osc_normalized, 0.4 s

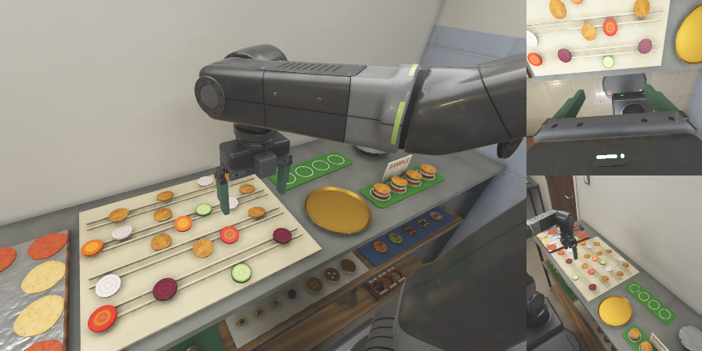R 375 95 269, 0 0 -100, 0 -100 0, 110. Base. Camera 46 276 601, 69 -41 -60, -49 -87 3

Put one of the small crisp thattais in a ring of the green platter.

[0.179, 0.131, -0.220, -0.005, -0.067, -0.001, -0.22, 0.000, 0.002, 0.000]
